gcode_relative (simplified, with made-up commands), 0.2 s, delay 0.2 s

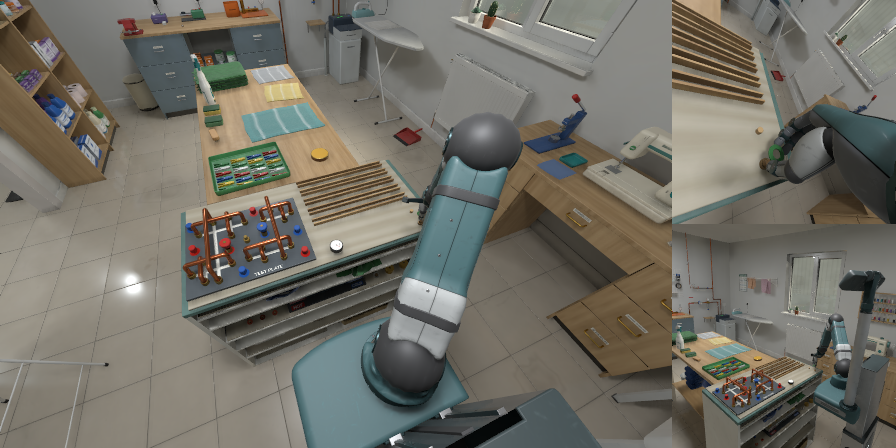R 483 -377 76, 0 0 -100, 73 -68 0, 20, tips 16 28 124, 24 64 125, 7 61 125. Base. Head -21 51. Camera 11 145 792, 58 -22 -78, -35 -94 0

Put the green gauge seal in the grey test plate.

G91 G1 X12.3 Y54.1 Z12.6 A0.0 B0.4 C5.7 S4.8
M100 (thumb) -0.5 2.2 -0.9
M100 (index) -0.6 -1.2 -0.2
